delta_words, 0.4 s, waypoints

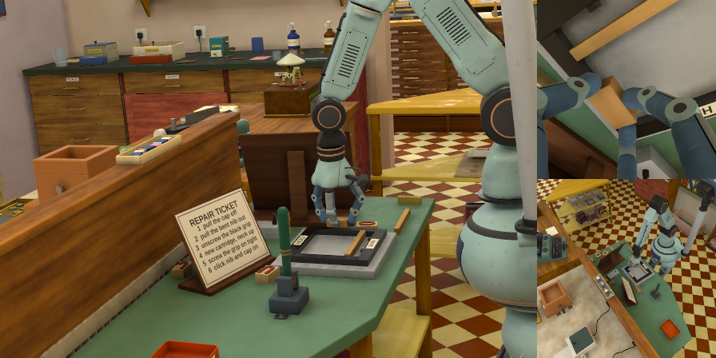R 109 581 1725, 3 100 8, -98 4 -18, 32, tips 0 -33 146, 4 2 145, -30 18 146. Base. Camera 650, -2 26 96, 100 8 0

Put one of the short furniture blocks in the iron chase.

R down 6 near 1 tipaway 0 close 15t500505499i499500500m504494498
